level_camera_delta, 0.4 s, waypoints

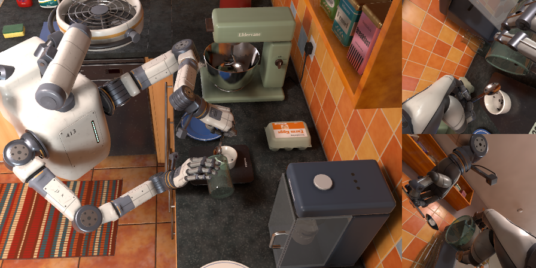R 54 962 704, 97 -5 -23, -7 -99 -9, 66, tips 17 6 124, 21 88 125, 4 88 125, -13 88 122, -28 83 109. L 82 958 857, 18 93 30, -96 10 27, 0, tips 18 -36 106, 19 -56 108, 5 -35 98, -10 -35 92, -21 -40 52. Camera 1112, 1 75 67, 100 -1 0

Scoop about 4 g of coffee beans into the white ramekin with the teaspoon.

R500499500500500500485t500533495i500483499m500492499r501496500 L475496463497478502500t500494497i501505497m500500501r500500499l501500501
